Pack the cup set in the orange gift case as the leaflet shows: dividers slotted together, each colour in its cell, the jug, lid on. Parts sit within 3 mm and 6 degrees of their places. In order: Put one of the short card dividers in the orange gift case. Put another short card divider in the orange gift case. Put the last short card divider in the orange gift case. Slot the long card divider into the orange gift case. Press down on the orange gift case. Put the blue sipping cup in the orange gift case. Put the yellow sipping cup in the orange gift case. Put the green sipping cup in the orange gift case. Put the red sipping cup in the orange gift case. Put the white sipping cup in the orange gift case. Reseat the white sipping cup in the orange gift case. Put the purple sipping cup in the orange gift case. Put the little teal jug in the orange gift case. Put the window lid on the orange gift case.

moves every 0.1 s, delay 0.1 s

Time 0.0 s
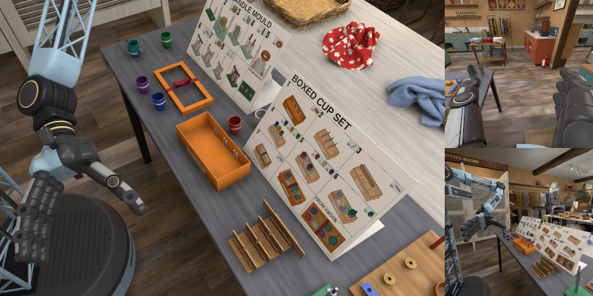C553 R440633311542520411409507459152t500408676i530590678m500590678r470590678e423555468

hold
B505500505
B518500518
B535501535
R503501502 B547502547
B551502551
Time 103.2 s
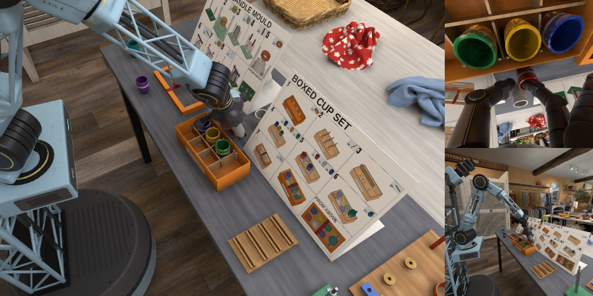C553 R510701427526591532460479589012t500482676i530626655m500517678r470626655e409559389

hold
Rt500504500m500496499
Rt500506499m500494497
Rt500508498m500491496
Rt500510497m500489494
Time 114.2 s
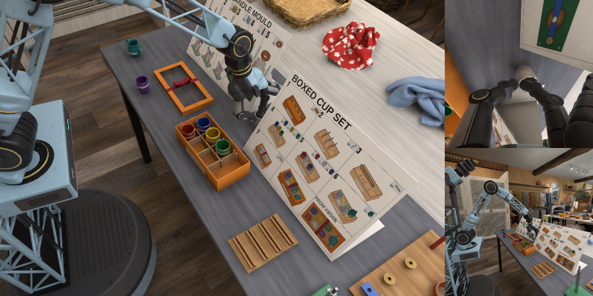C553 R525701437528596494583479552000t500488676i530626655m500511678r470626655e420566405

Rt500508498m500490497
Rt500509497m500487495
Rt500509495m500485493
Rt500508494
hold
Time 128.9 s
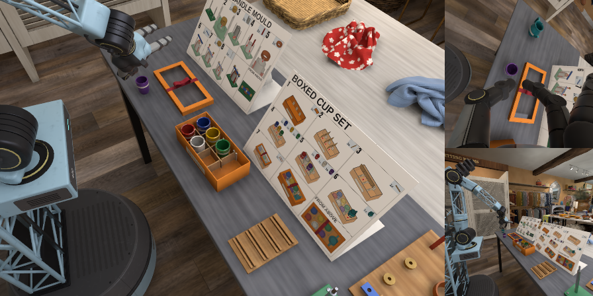C553 R428679472489583555568466565012t500482675i530626655m500517678r470626655e356547394

R485530517489500512500
R492524510494500506500
R496515504
R499509501500500501500
R500505499
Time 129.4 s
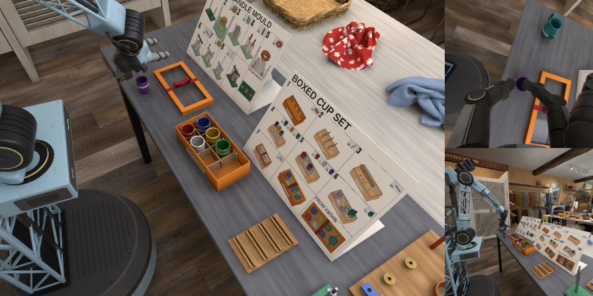C553 R423689477479586546572482567012t500482675i530626655m500517678r470626655e370548398

hold
R500501500
hold
hold
hold
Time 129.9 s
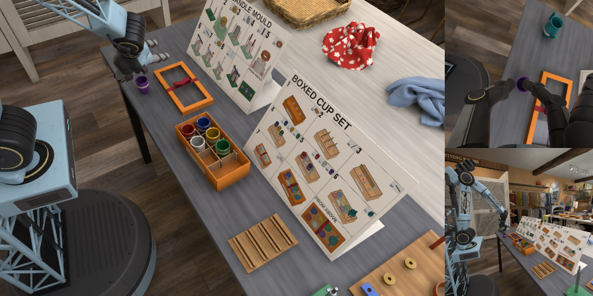C553 R423690477479586546571482567012t500482675i530626655m500517678r470626655e371548398

R501508499
R502516498500500499500
R502522499
R500521499
R499518500
R500512500
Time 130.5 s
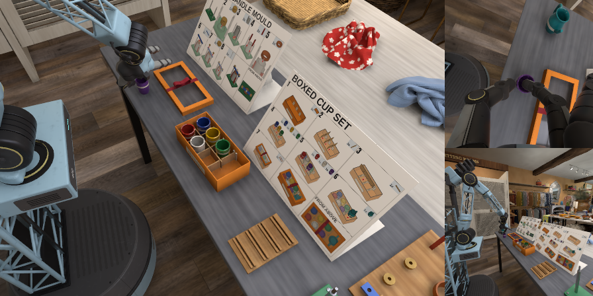C553 R424698477479586546571481568012t500482675i530626655m500517678r470626655e379550401

R500506500
hold
hold
hold
Rt500508500m500492499
hold
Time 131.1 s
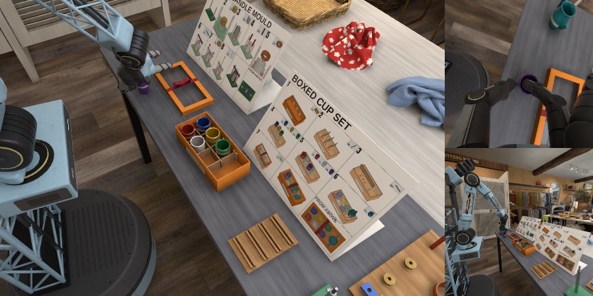C553 R424701477480586546571481567011t500482675i530626655m500516678r470626655e381550401

hold
Rm500496499
Rt500504498m500494497
Rt500506498m500491496
Rt500507497m500489495
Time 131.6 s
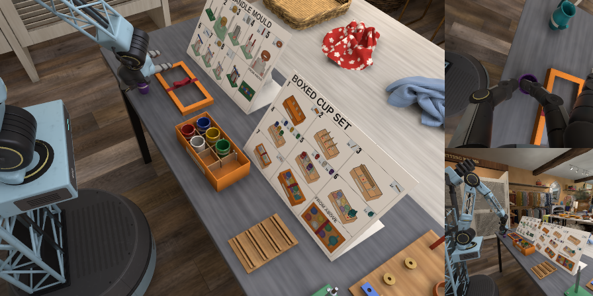C553 R424701477480586546571481567000t500488676i530626655m500511678r470626655e381550401

Rt500508496m500487494
Rt500509496m500486493
Rt500509495m500484493
hold
hold
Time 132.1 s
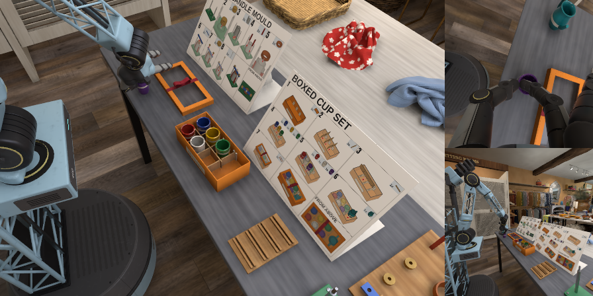C553 R424701477479586546571481567000t500489675i530626655m500510677r470626655e381550401

R503489496502500499500
R507478490504500497500
R515466477509499492500
R521462467513498487500
R527459460514495483500
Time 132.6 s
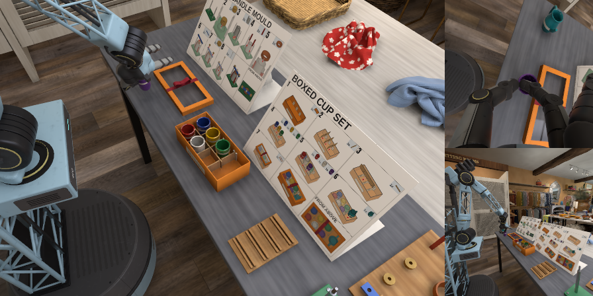C553 R429689469487583555568467566000t500488675i530626655m500510677r470626655e366548396

R530459458511491480500
R533461457506487480500
R534463456501485481500
R537465456494482483500
R540469456488480486500
